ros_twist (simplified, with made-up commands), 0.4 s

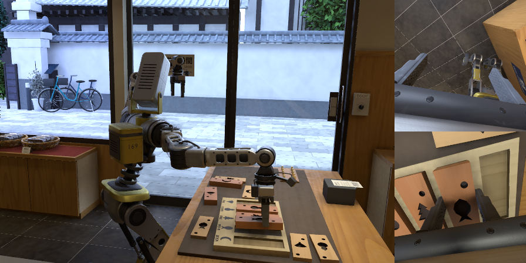R 106 -749 913, -3 -9 -100, -66 -74 9, 52. L 432 377 1220, 0 0 -100, 0 -100 0, 110. Base. Camera -669 -1504 1403, 55 82 -19, 83 -55 2

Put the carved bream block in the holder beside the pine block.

right_twist: {linear: {x: 0.000, y: 0.008, z: -0.036}, angular: {x: 0.02, y: 0.00, z: -0.01}}
right_gripper: {position: 0.041}
left_twist: {linear: {x: 0.000, y: 0.000, z: 0.000}, angular: {x: 0.00, y: 0.00, z: 0.00}}
left_gripper: {position: 0.110}
cmd_vel: {linear: {x: 0.000, y: 0.000}, angular: {z: 0.000}}
